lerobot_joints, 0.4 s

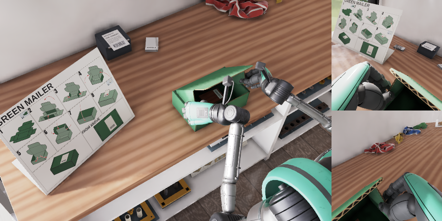R joints 19 14 -33 115 -25 -84 110, 545 -117 965, 65 31 -69, 45 -89 2, 0, tips 18 37 124, 21 51 125, 5 48 125, -12 43 119, -28 49 109. L joints 19 14 -33 115 -24 -85 109, 544 114 967, 64 -31 -70, -46 -89 -2, 0, tips 18 -38 124, 21 -52 126, 4 -48 123, -12 -48 119, -28 -49 110. Torso joints 306. Base. Camera -79 602 1924, 53 -32 -78, -53 -85 -1
{"right_j1.pos": 18.9, "right_j2.pos": 14.3, "right_j3.pos": -32.7, "right_j4.pos": 114.6, "right_j5.pos": -25.0, "right_j6.pos": -84.2, "right_j7.pos": 109.9, "right_grip.pos": 0, "right_thumb_x.pos": 18.4, "right_thumb_y.pos": 37.5, "right_thumb_z.pos": 123.7, "right_index_x.pos": 20.5, "right_index_y.pos": 51.4, "right_index_z.pos": 124.7, "right_middle_x.pos": 4.9, "right_middle_y.pos": 48.0, "right_middle_z.pos": 125.0, "right_ring_x.pos": -11.8, "right_ring_y.pos": 43.1, "right_ring_z.pos": 119.1, "right_little_x.pos": -27.7, "right_little_y.pos": 49.2, "right_little_z.pos": 109.0, "left_j1.pos": 19.4, "left_j2.pos": 14.5, "left_j3.pos": -32.9, "left_j4.pos": 114.8, "left_j5.pos": -24.2, "left_j6.pos": -84.8, "left_j7.pos": 109.3, "left_grip.pos": 0, "left_thumb_x.pos": 18.0, "left_thumb_y.pos": -37.9, "left_thumb_z.pos": 123.9, "left_index_x.pos": 21.4, "left_index_y.pos": -52.4, "left_index_z.pos": 126.3, "left_middle_x.pos": 3.9, "left_middle_y.pos": -48.1, "left_middle_z.pos": 123.4, "left_ring_x.pos": -12.1, "left_ring_y.pos": -47.8, "left_ring_z.pos": 119.2, "left_little_x.pos": -27.9, "left_little_y.pos": -49.2, "left_little_z.pos": 109.6, "t1.pos": 305.5, "forward.pos": 0.0, "left.pos": 0.0, "turn_left.pos": 0.0}

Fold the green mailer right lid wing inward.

{"right_j1.pos": 19.1, "right_j2.pos": 14.2, "right_j3.pos": -32.5, "right_j4.pos": 114.3, "right_j5.pos": -23.7, "right_j6.pos": -84.2, "right_j7.pos": 109.1, "right_grip.pos": 0, "right_thumb_x.pos": 13.4, "right_thumb_y.pos": 59.5, "right_thumb_z.pos": 114.2, "right_index_x.pos": 19.7, "right_index_y.pos": 40.4, "right_index_z.pos": 119.7, "right_middle_x.pos": 5.1, "right_middle_y.pos": 40.1, "right_middle_z.pos": 120.5, "right_ring_x.pos": -11.8, "right_ring_y.pos": 44.1, "right_ring_z.pos": 120.1, "right_little_x.pos": -27.8, "right_little_y.pos": 49.1, "right_little_z.pos": 109.0, "left_j1.pos": 19.4, "left_j2.pos": 14.5, "left_j3.pos": -32.6, "left_j4.pos": 114.6, "left_j5.pos": -23.0, "left_j6.pos": -84.8, "left_j7.pos": 108.5, "left_grip.pos": 1, "left_thumb_x.pos": 17.4, "left_thumb_y.pos": -45.9, "left_thumb_z.pos": 121.0, "left_index_x.pos": 20.2, "left_index_y.pos": -45.9, "left_index_z.pos": 123.8, "left_middle_x.pos": 4.2, "left_middle_y.pos": -47.9, "left_middle_z.pos": 123.0, "left_ring_x.pos": -11.5, "left_ring_y.pos": -47.8, "left_ring_z.pos": 119.2, "left_little_x.pos": -27.9, "left_little_y.pos": -49.1, "left_little_z.pos": 109.6, "t1.pos": 305.3, "forward.pos": 0.1, "left.pos": 0.2, "turn_left.pos": 0.0}
